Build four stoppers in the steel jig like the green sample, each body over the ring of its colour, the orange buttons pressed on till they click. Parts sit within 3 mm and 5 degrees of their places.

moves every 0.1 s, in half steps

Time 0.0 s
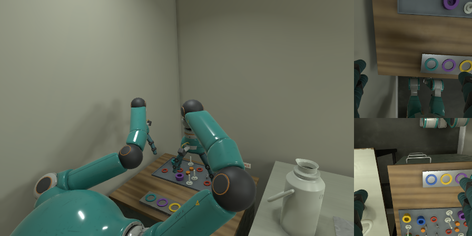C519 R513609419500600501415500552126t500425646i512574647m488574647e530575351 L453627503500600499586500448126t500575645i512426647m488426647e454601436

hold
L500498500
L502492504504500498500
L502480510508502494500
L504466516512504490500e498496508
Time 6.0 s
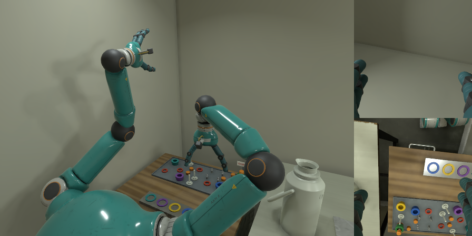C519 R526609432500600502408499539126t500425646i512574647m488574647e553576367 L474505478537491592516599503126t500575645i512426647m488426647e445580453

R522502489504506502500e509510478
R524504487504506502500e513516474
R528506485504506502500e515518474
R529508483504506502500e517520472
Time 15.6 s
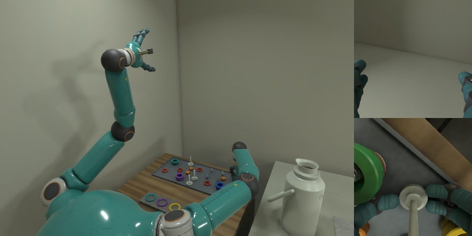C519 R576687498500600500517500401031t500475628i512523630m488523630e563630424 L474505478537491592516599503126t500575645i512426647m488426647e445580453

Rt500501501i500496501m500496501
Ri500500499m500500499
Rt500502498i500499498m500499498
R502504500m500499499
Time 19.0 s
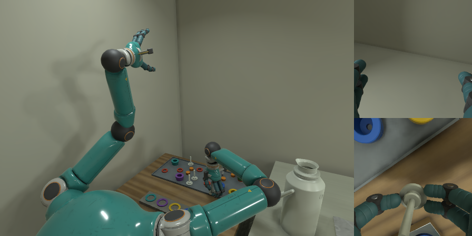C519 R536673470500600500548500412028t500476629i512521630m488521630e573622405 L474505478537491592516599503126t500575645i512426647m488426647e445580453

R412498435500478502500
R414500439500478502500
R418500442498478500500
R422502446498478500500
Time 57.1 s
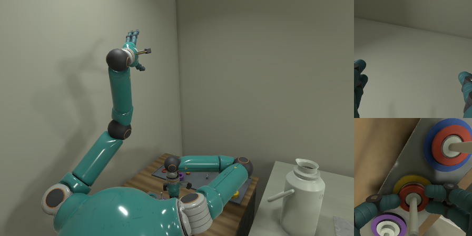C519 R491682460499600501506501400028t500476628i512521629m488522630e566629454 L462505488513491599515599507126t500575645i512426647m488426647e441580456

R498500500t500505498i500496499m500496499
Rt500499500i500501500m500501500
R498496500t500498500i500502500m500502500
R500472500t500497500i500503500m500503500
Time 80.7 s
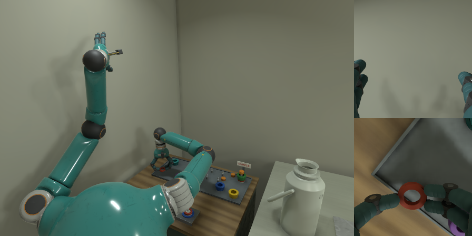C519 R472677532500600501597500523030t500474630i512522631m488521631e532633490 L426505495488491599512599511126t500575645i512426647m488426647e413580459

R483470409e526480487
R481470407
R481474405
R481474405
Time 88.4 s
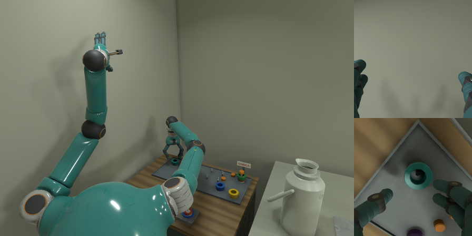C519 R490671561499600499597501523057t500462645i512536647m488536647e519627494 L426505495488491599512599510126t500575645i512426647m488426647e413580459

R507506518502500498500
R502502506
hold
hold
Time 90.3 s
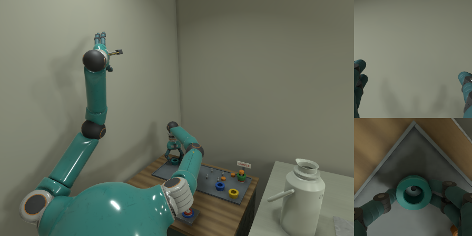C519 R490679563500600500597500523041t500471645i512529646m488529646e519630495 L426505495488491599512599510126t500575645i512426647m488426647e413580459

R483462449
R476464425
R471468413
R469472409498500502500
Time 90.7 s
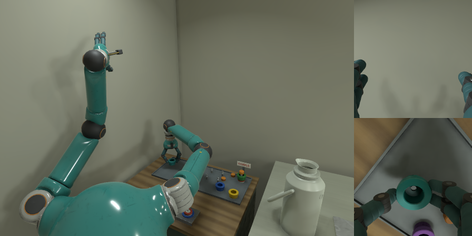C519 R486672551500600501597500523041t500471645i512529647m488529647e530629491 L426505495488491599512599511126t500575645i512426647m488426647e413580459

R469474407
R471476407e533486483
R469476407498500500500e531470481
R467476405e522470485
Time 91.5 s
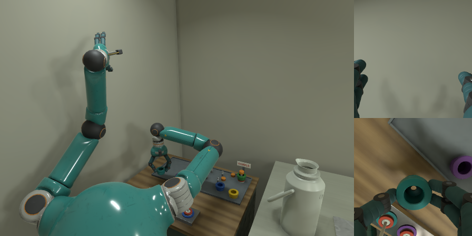C519 R471661509500600501597500523041t500471645i512529647m488529647e540621485 L426505495488491599512599510126t500575645i512426647m488426647e413580459

R467480407e490482504
R467482407
R469484409
R473486415
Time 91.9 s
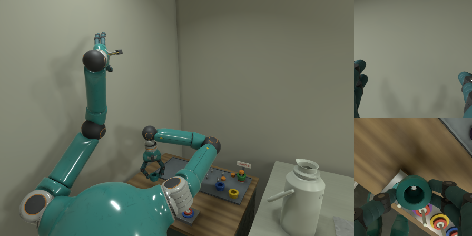C519 R464657489500600501597500523041t500471645i512529647m488529647e537618486 L426505495488491599512599511126t500575645i512426647m488426647e413580459

R478492433
R483498453
R493502476
R498502492
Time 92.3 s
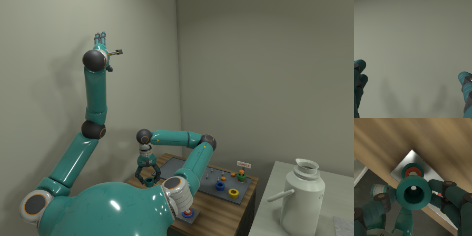C519 R461657479500600501597500523041t500471645i512529647m488529647e533616488 L426505495488491599512599511126t500575645i512426647m488426647e413580459

hold
hold
R498512502498500500500t500521493i500483495m500483495
R498526502t500530488i500475492m500475492
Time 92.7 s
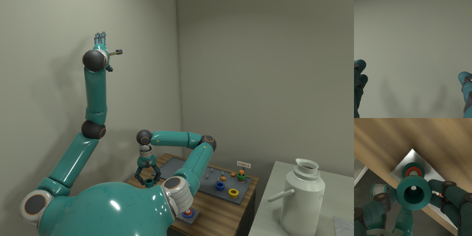C519 R460659479500600499597500523040t500471645i512529646m488529646e533617488 L426505495488491599512599511126t500575645i512426647m488426647e413580459

R498536502t500531487i500474491
R500538502m500474491
R500544500
R500550498
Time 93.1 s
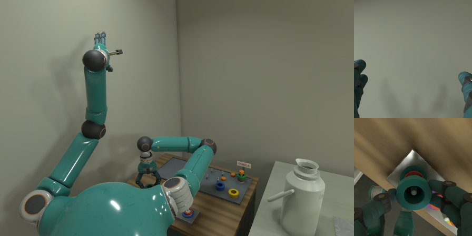C519 R460668479500600499597500523040t500472645i512528646m488528646e533622488 L426505495488491599512599511126t500575645i512426647m488426647e413580459

R500546498
R500536500e506516500
R500520500e506502498
Re502498498
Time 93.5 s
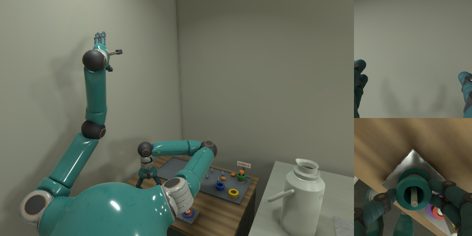C519 R460673479500600500597500523039t500471645i512528646m488528646e534625488 L426505495488491599512599511126t500575645i512426647m488426647e413580459

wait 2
R500504500t500524492i500481495m500481495
R500500500t500508498i500493499m500493499
Rt500499500i500501500m500501500
R500500500t500498500i500502500m500502500
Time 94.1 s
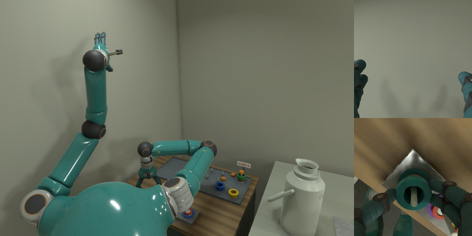C519 R460673479500600500597500523044t500469645i512530646m488530646e534625488 L426505495488491599512599511126t500575645i512426647m488426647e413580459

Rt500497500i500503500m500503500
R500496500t500497500i500504500m500504500
R500474502t500492500i500508500m500508500
R504452506t500495500i500505500m500505500
R523446527
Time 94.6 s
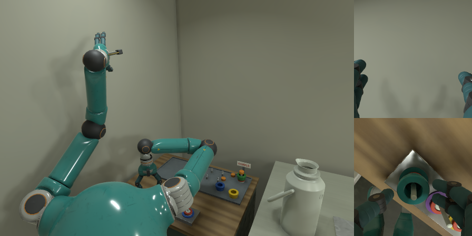C519 R461668479500600500597500523056t500463645i512536646m488536646e534622488 L426505495488491599512599511126t500575645i512426647m488426647e413580459

R542456551
R558476570
R564496578
R568508580
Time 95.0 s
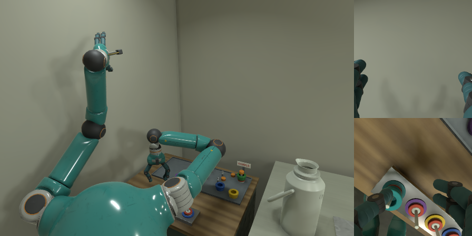C519 R472662493500600499597501523057t500463645i512536646m488536646e544620481 L426505495488491599512599511126t500575645i512426647m488426647e413580459

R566514580
R566518580
R566522578
R562526574
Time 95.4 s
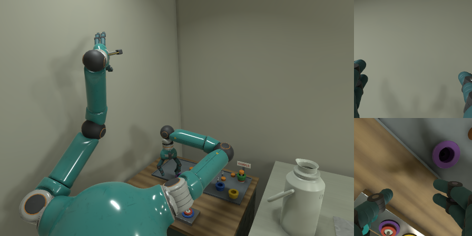C519 R485665508500600499597501523057t500463645i512536646m488536646e551623476 L426505495488491599512599510126t500575645i512426647m488426647e413580459

R556528570e514506488
R544526553e508502492
R529522535
R515514518
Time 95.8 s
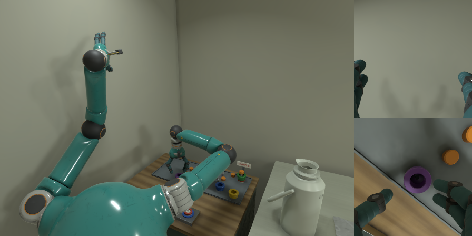C519 R497671521500600499597501523057t500463645i512536646m488536646e553624474 L426505495488491599512599511126t500575645i512426647m488426647e413580459

hold
hold
hold
hold
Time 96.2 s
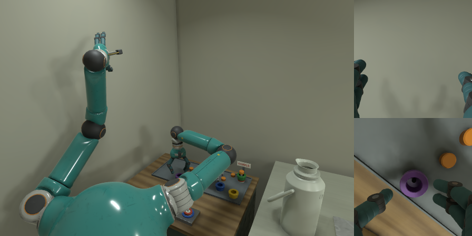C519 R497672522500600499597500523057t500463645i512536646m488536646e553624474 L426505495488491599512599511126t500575645i512426647m488426647e413580459

R500510500
R500522500502498500500t500504500i500496500m500496500
R500536500i500495500m500495500
R500542500t500505500
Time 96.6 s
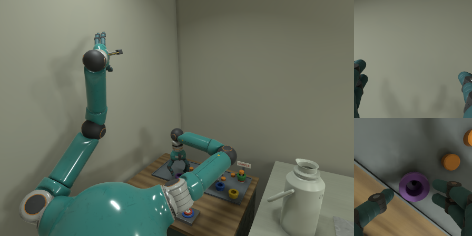C519 R497676522500600500597500524052t500465645i512534646m488534646e554626474 L426505495488491599512599511126t500575645i512426647m488426647e413580459

R500530500t500504500i500495500m500495500
Rt500504500i500495500m500495500
Rt500504500i500495500m500495500
R500500500t500499500i500495500m500501500
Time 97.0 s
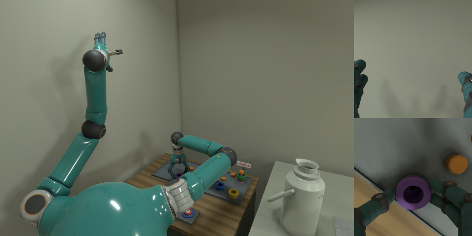C519 R497680522500600500597500524044t500468645i512529646m488530647e554627474 L426505495488491599512599511126t500575645i512426647m488426647e413580459

Rt500503500i500498500m500498500
Rt500510498i500494498m500492498
Rt500518496i500489497m500487497
Rt500518495i500488497m500487497
R498496498t500518495i500487497m500486497
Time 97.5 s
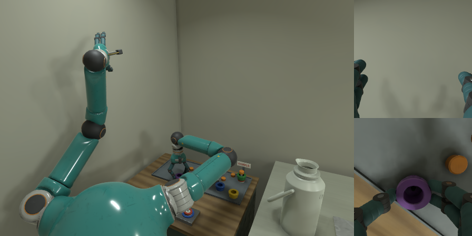C519 R497680522500600500597500524041t500470645i512528646m488529646e554627474 L426505495488491599512599511126t500575645i512426647m488426647e413580459

R492480494i500486497m500485497
R482462489500498500500
R459452477500496500500
R437450464500496500500
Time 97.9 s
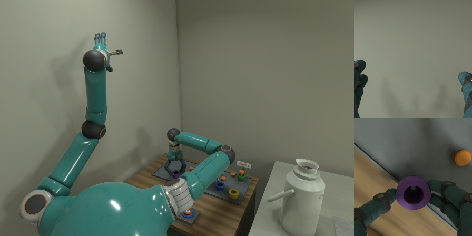C519 R491672518500600500597500526041t500470645i512528646m488529647e552625475 L426505495488491599512599511126t500575645i512426647m488426647e413580459

R423450458500496500500
R419454454498496500500
R417458452500496500500e449484536
R417460454500496500500e447478534
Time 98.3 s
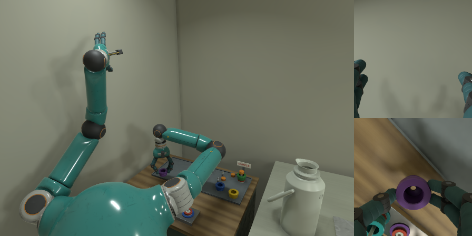C519 R473662509500600501596500529041t500470645i512528646m488529647e543623483 L426505495488491599512599510126t500575645i512426647m488426647e413580459

R421464454498496500500e443472532
R425470456498496502500e445466526
R441482466500496502500e455474521
R457492475500496500500
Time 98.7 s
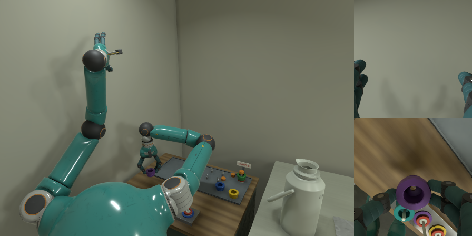C519 R459657500500600500595500532041t500470645i512528646m488529647e532617488 L426505495488491599512599511126t500575645i512426647m488426647e413580459

R476500487
hold
R500500502500500502500
hold
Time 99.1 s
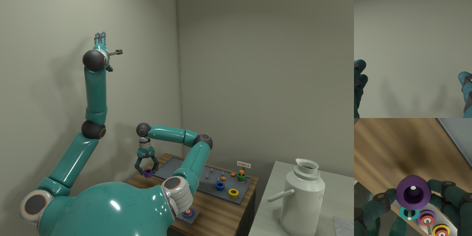C519 R457657499500600500595500532041t500470645i512528646m488529647e529616490 L426505495488491599512599511126t500575645i512426647m488426647e413580459

R502500500 B499500499
B494503490
B484508473
B474514455
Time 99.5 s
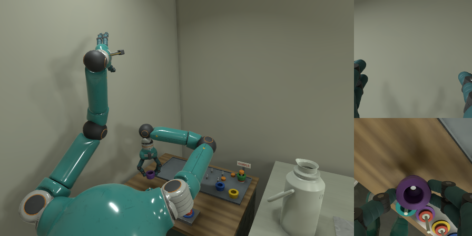C519 R462657494499600500596501527041t500470645i512528646m488529647e532617483 L430506492493491599513599509126t500575645i512426647m488426647e415580457

B467518443
B465520439
B466519441
B472516451
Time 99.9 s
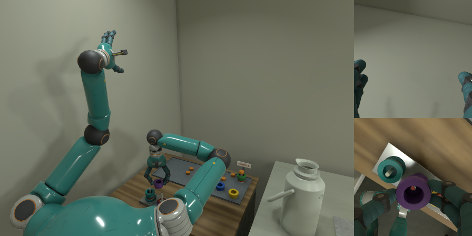C519 R474657473499600500600501510041t500470645i512528646m488529647e541616451 L443505476511491599515599508126t500575645i512426647m488426647e421580445

B481510467
B492504486
hold
hold
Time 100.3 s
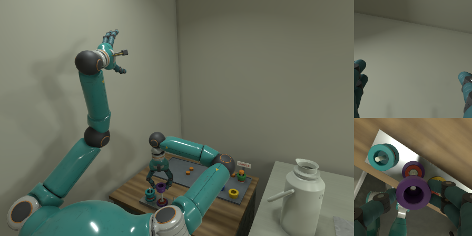C519 R476657469499600500600501506041t500470645i512528646m488529647e543616439 L445505473515491599515599507126t500575645i512426647m488426647e423580441

hold
hold
hold
hold
R500506502t500521493i500484495m500483495
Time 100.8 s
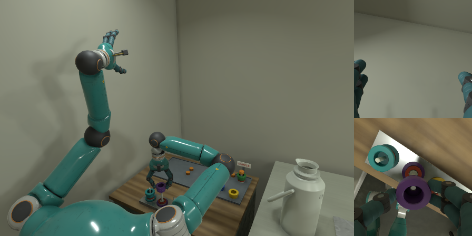C519 R476657469499600500600501506041t500470645i512528646m488529647e543616440 L445505473515491599515599507126t500575645i512426647m488426647e423580441

R500512504t500530488i500477492m500476492
R500516504t500531487i500476492m500475492
R500518502t500532487i500475492m500474491
R500526500
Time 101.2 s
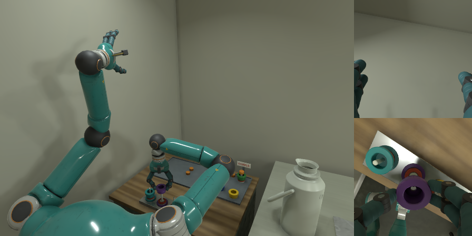C519 R476660469499600500600501506040t500471645i512528646m488529647e543618440 L445505473515491599515599507126t500575645i512426647m488426647e423580441

R500534498
R500544498
R500550500
R500546500
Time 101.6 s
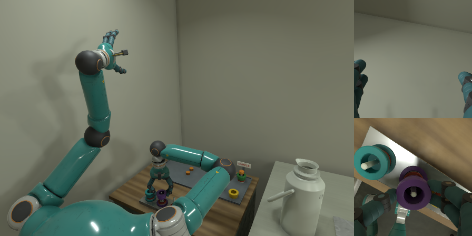C519 R476669469500600500600500506040t500471645i512527646m488529646e544623440 L445505473515491599515599507126t500575645i512426647m488426647e423580441

R500538500
R500520500
hold
R500510500498500500500
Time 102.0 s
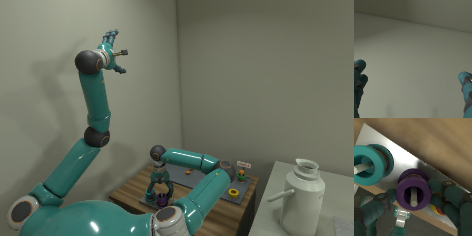C519 R476673469500600501600500506040t500471645i512527646m488529646e545625440 L445505472515491598515599507126t500575645i512426647m488426647e423580441

hold
Rt500524492i500481495m500480495
R500506500t500508498i500493499m500493499
R500502500t500499500i500501500m500501500
R500500500t500498500i500502500m500502500
Rt500497500i500503500m500503500
Rt500496500i500504500m500504500
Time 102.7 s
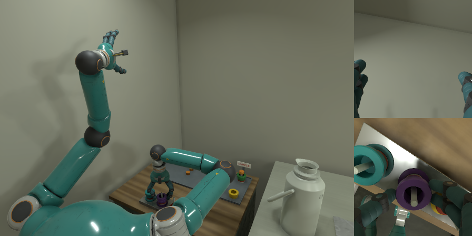C519 R476673469500600500600500506046t500468645i512530646m488531647e544625440 L445505473515491599515599507126t500575645i512426647m488426647e423580441

R500496500t500492500i500509500m500507500
R502474500t500494500i500507500
R506450502t500498500i500503500m500502500
R524438511500498500500t500500501
